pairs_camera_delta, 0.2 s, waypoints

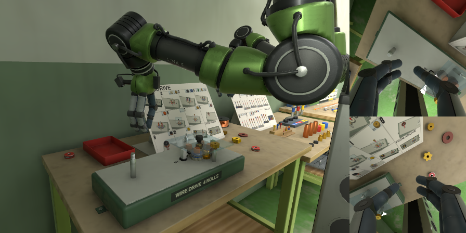R 214 -99 918, -3 97 23, 94 -5 33, 32, tips 0 -25 145, 12 24 147, -12 24 147. L -81 23 596, -3 97 24, 37 -21 90, 22, tips 0 20 146, 12 -19 146, -12 -20 147. Base. Camera 360, 3 -97 -24

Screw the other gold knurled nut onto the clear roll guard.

R: position x=+32 y=-24 z=+101 rotation rx=+0.1 ry=+13.9 rz=+3.0 grip=+1 thumb thumb_x=+0 thumb_y=+0 thumb_z=+0 index index_x=+0 index_y=+0 index_z=+0 middle middle_x=+0 middle_y=+0 middle_z=+0 | L: position x=+0 y=+0 z=+0 rotation rx=-0.4 ry=-0.1 rz=-0.1 grip=-1 thumb thumb_x=+0 thumb_y=+0 thumb_z=+0 index index_x=+0 index_y=+0 index_z=+0 middle middle_x=+0 middle_y=+0 middle_z=+0 | base forward=+0 left=+0 turn_left=+0.0
